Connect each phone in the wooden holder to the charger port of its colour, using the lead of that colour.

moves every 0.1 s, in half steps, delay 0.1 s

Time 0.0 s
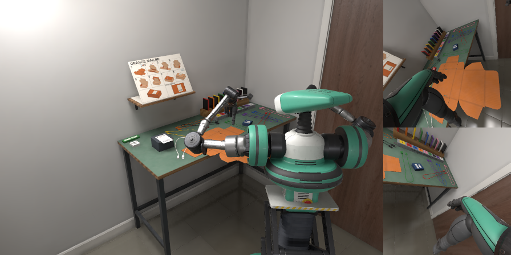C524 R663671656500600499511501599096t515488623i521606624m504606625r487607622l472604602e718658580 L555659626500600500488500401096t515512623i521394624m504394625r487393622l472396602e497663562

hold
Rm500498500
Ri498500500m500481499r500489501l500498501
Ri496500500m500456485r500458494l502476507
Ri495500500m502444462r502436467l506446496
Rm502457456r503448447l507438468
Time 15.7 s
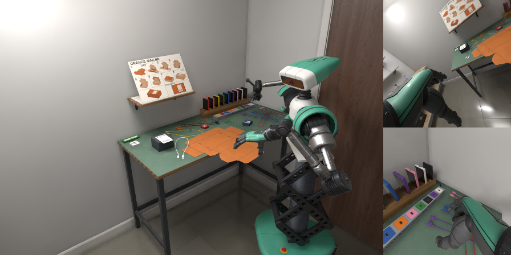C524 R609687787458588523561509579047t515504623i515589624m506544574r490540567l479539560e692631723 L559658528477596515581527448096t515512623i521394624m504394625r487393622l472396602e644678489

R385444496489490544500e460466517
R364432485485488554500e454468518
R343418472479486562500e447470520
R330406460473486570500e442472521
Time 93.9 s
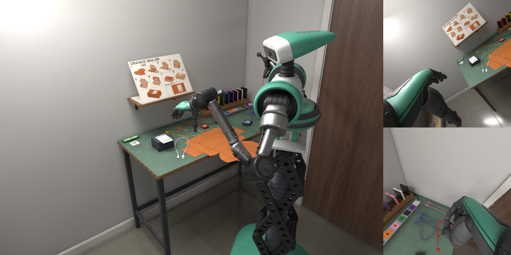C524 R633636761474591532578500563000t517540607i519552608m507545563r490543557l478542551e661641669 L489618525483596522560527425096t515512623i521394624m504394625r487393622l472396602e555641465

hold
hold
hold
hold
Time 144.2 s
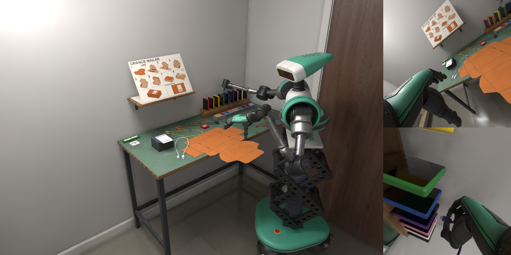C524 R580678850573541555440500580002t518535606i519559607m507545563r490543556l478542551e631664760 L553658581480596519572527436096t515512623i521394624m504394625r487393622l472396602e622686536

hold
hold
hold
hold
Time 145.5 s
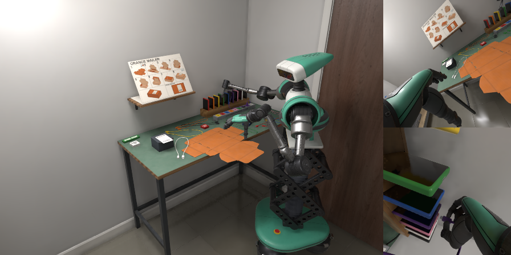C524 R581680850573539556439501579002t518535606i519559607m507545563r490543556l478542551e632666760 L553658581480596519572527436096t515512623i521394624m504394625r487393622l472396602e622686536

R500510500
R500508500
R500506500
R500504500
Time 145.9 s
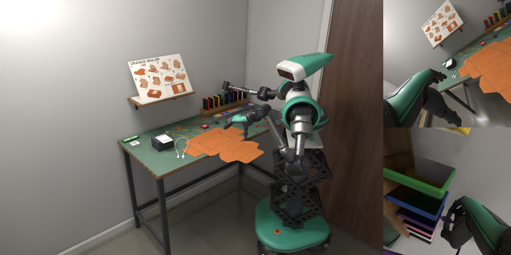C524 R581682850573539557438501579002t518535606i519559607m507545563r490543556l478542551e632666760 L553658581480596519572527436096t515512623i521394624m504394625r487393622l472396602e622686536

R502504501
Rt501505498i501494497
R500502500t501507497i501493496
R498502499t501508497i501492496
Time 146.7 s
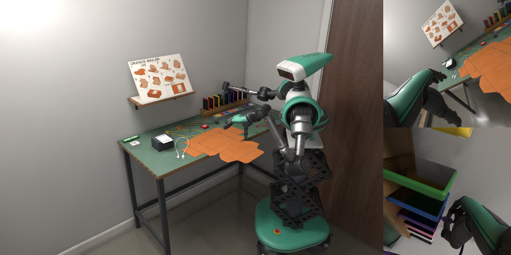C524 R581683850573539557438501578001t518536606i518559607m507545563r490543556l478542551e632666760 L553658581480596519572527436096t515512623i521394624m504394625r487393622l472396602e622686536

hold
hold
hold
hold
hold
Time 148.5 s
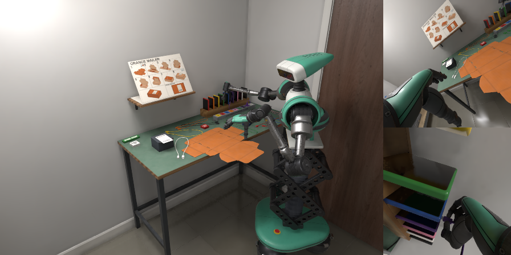C524 R581683850572539557438498579001t518536606i518559607m507545563r490543556l478542551e633666760 L553658581480596519572527436096t515512623i521394624m504394625r487393622l472396602e622686536

R500478500t500508496i501492496l500500499
R501486498t500504498i501496498m500501499r500501499
hold
hold
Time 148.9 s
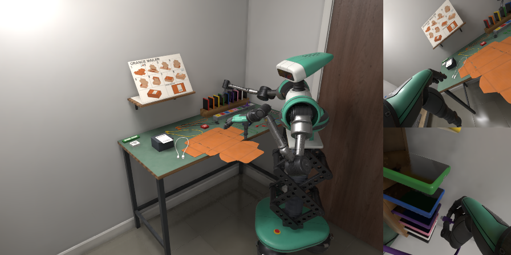C524 R581679850573539556438501579002t518535606i518559607m506545562r490543556l478542550e633665760 L553658581480596519572527436096t515512623i521394624m504394625r487393622l472396602e622686536

Rt500504498l501500501
Rm500499501r500500501
hold
hold
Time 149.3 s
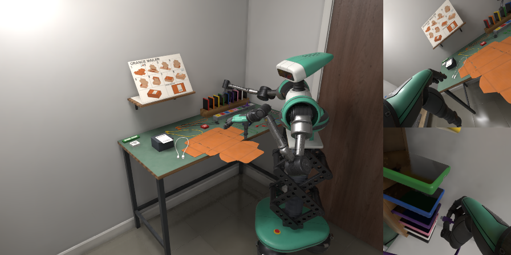C524 R581679850573539557438501579002t518535606i518559607m506545562r490544556l478542551e633665760 L553658581480596519572527436096t515512623i521394624m504394625r487393622l472396602e622686536

Rr500499500
hold
hold
R498502499491498506500
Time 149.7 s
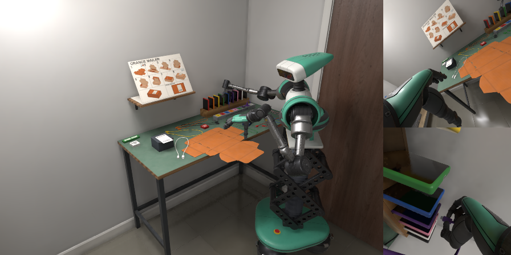C524 R581679850573539557438501579001t518535606i518559607m507545563r490543556l478542551e633665760 L553658581480596519572527436096t515512623i521394624m504394625r487393622l472396602e622686536

R498508496475494516500
R500510497474494518500t500505498
R500508500i501495498
R500508500
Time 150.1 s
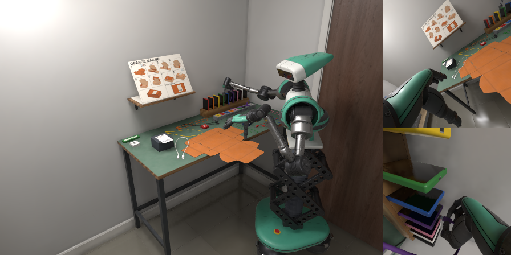C524 R580682850567553552435506576001t518535606i518559607m507545563r490543556l478542551e634665761 L553658581480596519572527436096t515512623i521394624m504394625r487393622l472396602e622686536

R498508499r500501499
R500508500
hold
R502506501
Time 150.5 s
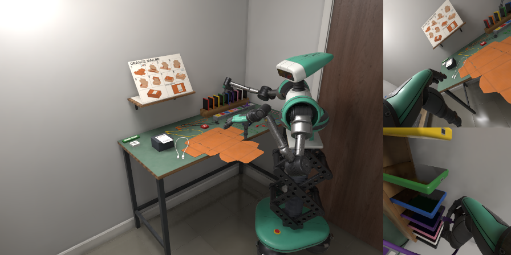C524 R580683850567553552435506576001t518535606i519559608m507545563r490543556l478542551e634665761 L553658581480596519572527436096t515512623i521394624m504394625r487393622l472396602e622686536

R503504502t501506497
R502504501t501507497i501493497
R498504499t501508496i501492496
Rt501509496i501491496
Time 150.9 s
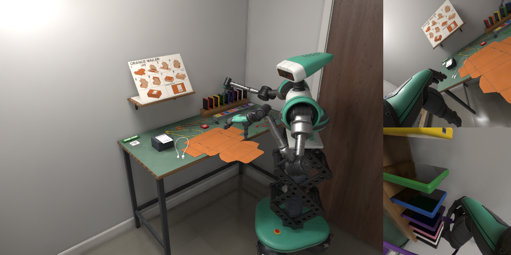C524 R580683850567553552435506576001t517535606i519559608m507545563r490544556l478542551e634665761 L553658581480596519572527436096t515512623i521394624m504394625r487393622l472396602e622686536

R502504501t502510495i502490495
Rt502511495
R499504502
hold
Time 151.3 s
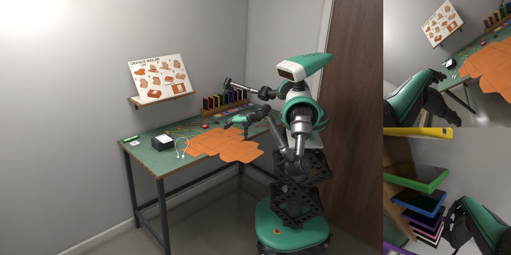C524 R580683850566553552435506576001t517536606i519559608m507545563r490544556l478542551e634665761 L553658581480596519572527436096t515512623i521394624m504394625r487393622l472396602e622686536

R500504500
R502504501
hold
hold
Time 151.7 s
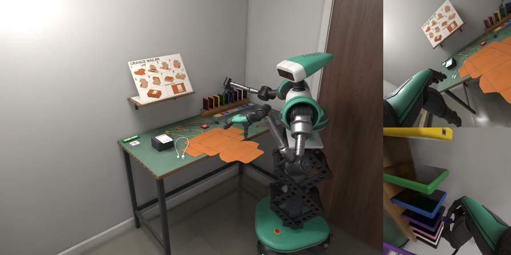C524 R580683850566553552435506576001t517536606i519559608m507545563r490544556l478542551e634665761 L553658581480596519572527436096t515512623i521394624m504394625r487393622l472396602e622686536

hold
R500498500
R500492500
R502484501t501508496i501492496
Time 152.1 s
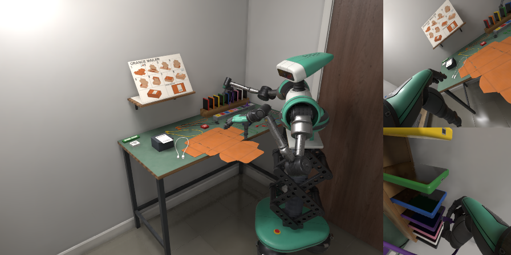C524 R580683849567553552435506576001t518536606i519559608m507545563r490544556l478542551e634665761 L553658581480596519572527436096t515512623i521394624m504394625r487393622l472396602e622686536

R502480501t500505497i500495497m500501499
R500486500t500504498i500496498
Rm500501500
R500500500m500499501r499499500
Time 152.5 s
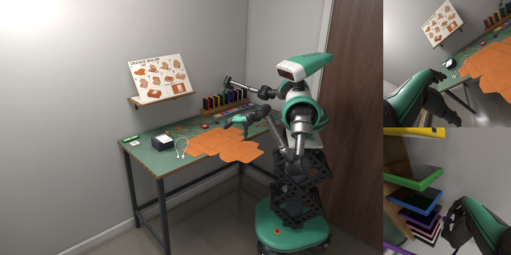C524 R580680850567553552435506576002t517535606i518559608m506546562r490544556l478542551e634664761 L553658581480596519572527436096t515512623i521394624m504394625r487393622l472396602e622686536

hold
hold
hold
hold
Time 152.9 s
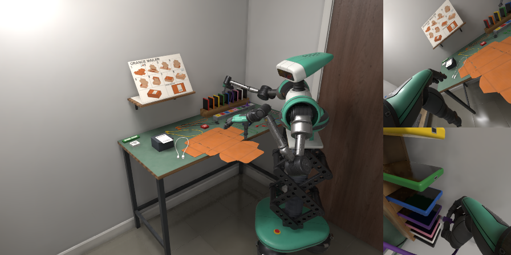C524 R580680850567553552435506576001t517535606i518559608m507545563r489543556l478542551e634664761 L553658581480596519572527436096t515512623i521394624m504394625r487393622l472396602e622686536

hold
R502506504492500507500
R504510508488500513500
R504510505492502511500t501505498i501495498
R503508502496500505500
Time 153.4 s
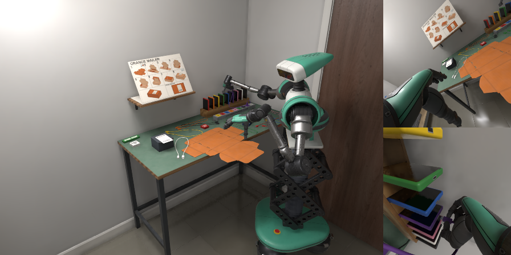C524 R581682851564560549435506576001t517535606i518559608m507545563r489543556l478542551e634664762 L553658581480596519572527436096t515512623i521394624m504394625r487393622l472396602e622686536

R500508500r500501500
R500506500500500500500
R498506499
R500506500
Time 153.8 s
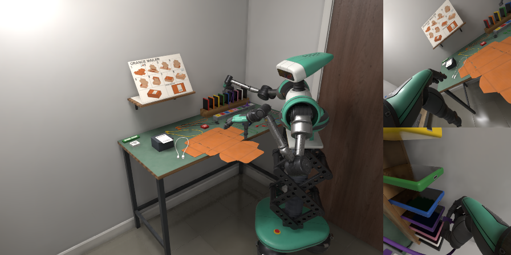C524 R581683851563560549435506576001t518535606i518559608m507545563r490543556l478542551e634664762 L553658581480596519572527436096t515512623i521394624m504394625r487393622l472396602e622686536

R502506501i501495497
R503504502t501507497i501494497
R500504500t501508496i501493496
R497502498t501509496i501492496
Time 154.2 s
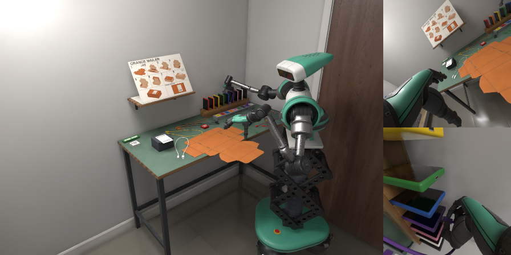C524 R581684851563561549435506576001t517536606i518559608m507545563r490543556l478542551e634665762 L553658581480596519572527436096t515512623i521394624m504394625r487393622l472396602e622686536

R498502499t502510495i502490495
R503502502t502511494
R503502502m500501499
R500502500
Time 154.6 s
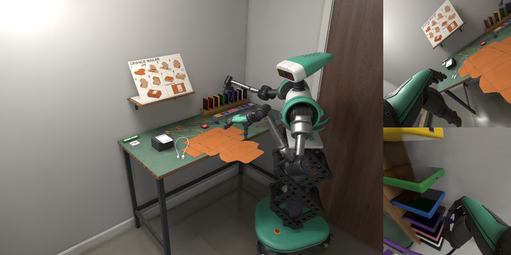C524 R581684851563561549435506576001t517536606i518559608m507545563r490543556l478542551e634665762 L553658581480596519572527436096t515512623i521394624m504394625r487393622l472396602e622686536

hold
hold
hold
R500504500502500501500t502518490i503483490m500499501r500499500
R500504500503500502500t504525483i506477483
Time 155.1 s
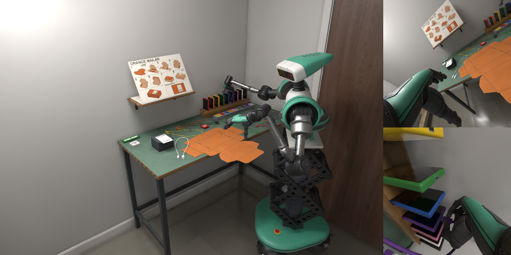C524 R581684850563561549435506576002t517536606i518559608m506546562r490543556l478542551e635665762 L553658581480596519572527436096t515512623i521394624m504394625r487393622l472396602e622686536

R502508501505500504500t504526482i505476482
R502512501505500504500t504526481
R500512503505500504500r500501499
R499514502
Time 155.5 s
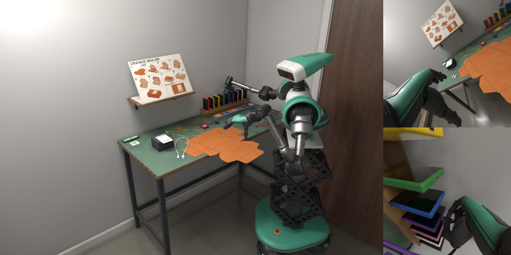C524 R581684850561561551435501576001t517536606i518560608m507545563r490542556l478542551e637666762 L553658581480596519572528436096t515512623i521394624m504394625r487393622l472396602e622686536

R499516502
R499518502
R499520502
R499520502
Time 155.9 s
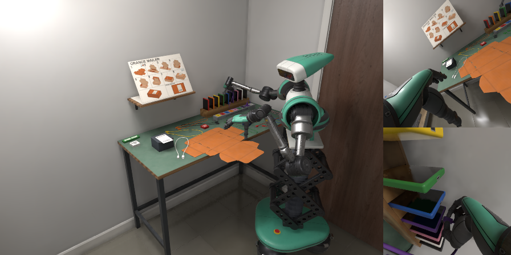C524 R581685850561561552435500576000t516537606i518560608m507545563r490543556l478542551e637667762 L553658581480596519572528436096t515512623i521394624m504394625r487393622l472396602e622686536

hold
hold
hold
hold
R497516500
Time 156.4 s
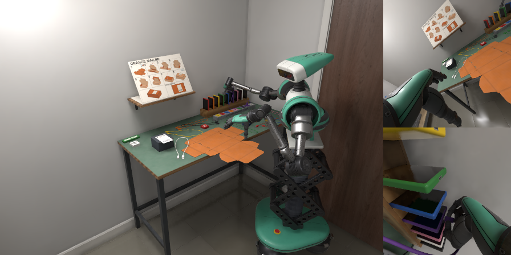C524 R581685850561561551435500576000t515538605i518560608m507545563r490543556l478542551e637667762 L553658581480596519572528436096t515512623i521394624m504394625r487393622l472396602e622686536

hold
hold
R497510500t506522485i505477483r500500501
R500506500t505511494i503486492m500499504r500499502l501499503
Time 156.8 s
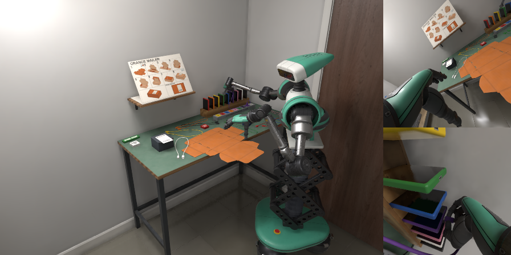C524 R581685850561561551436500576000t514538605i518560608m507545563r490543556l478542551e637667762 L553658581480596519572528436096t515512623i521394624m504394625r487393622l472396602e622686536

R502504501t503497502i500499498m500498508r500499505
R500504500t503492502i499504500m500500507r500498505l501498507
R500504500t502491502i498505500m500500506
R500500500t501492501i498505500m500501504r500500502
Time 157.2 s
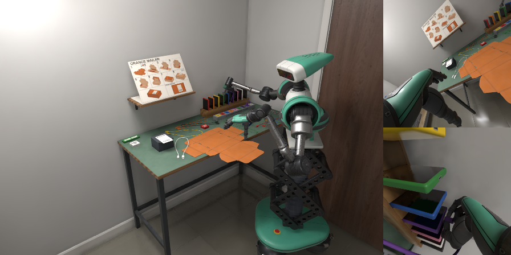C524 R581686850561561551435501576007t518531607i518563608m507544571r490541562l479539557e637667762 L553658581480596519572527436096t515512623i521394624m504394625r487393622l472396602e622686536

R500496500t500498500i499502500r500500502l500500502
Ri499500500r500500502
Ri500499500r500500502
R500498500t500501500r500500502
